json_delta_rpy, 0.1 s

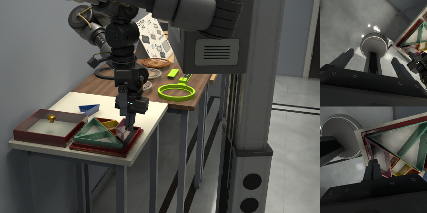R 260 -185 81, 9 -4 -99, 93 -35 10, 2. L 291 78 284, 0 0 -100, 0 -100 0, 110. Camera 327 1362 821, -10 -91 -39, -99 10 2

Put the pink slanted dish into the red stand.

{"right": {"position": {"x": 0.0, "y": 0.2, "z": -2.0}, "rotation": {"roll": 0.0, "pitch": 0.1, "yaw": -0.5}, "grip": 0.00}}
